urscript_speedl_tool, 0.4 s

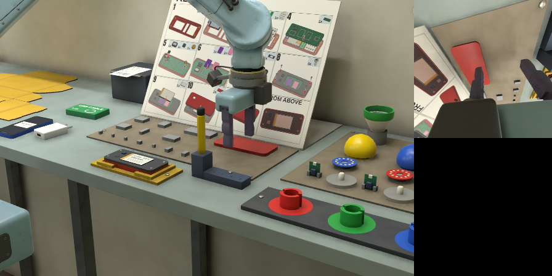R 70 375 1085, 0 100 0, -59 0 -81, 60. Base. Camera 421, -1 34 94, 100 2 0

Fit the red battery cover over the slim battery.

speedl(in_tool([-0.043, -0.110, 0.007, 0.00, 0.00, -0.02]), a=5)
rq_move(42)
set_base([0.000, 0.000, 0.000])
